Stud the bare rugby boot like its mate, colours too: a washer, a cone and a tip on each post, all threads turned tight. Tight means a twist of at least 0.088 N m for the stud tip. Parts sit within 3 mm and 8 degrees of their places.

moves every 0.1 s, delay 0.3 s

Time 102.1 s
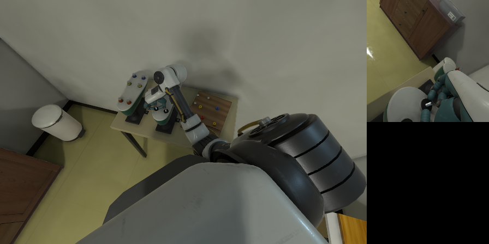C562 R466653354500600499401500486010t518529607i518564608m507544567r490541560l478541554e521626292 E467561

Ri499500499m500500505r500501503
R500497498m500500504r500500502l500500502
R505488498500501500500r500500502
R513478498
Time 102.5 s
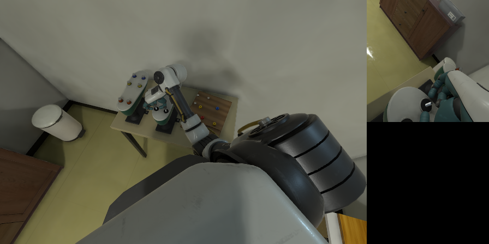C562 R466653354500600499401500486015t518526607i517568608m507543572r490541562l478541556e521626292 E467561

R530478498501502500500r500500502l500500501
R546486498500503500500r500499501
R556497499500503500500r500499501
R557506503500503500500r500499501l501499502
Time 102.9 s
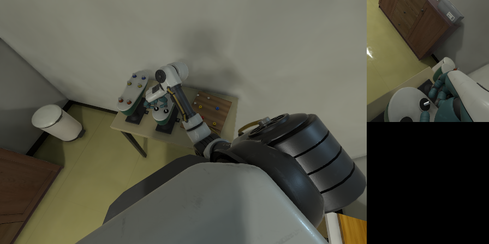C562 R471647354500600500401500487015t518526607i517568608m507543574r490541565l478540558e527626294 E467561

R553517510500503500500
R546525518499503500500l501499501
R538533525500503500500
R532537529500503500500
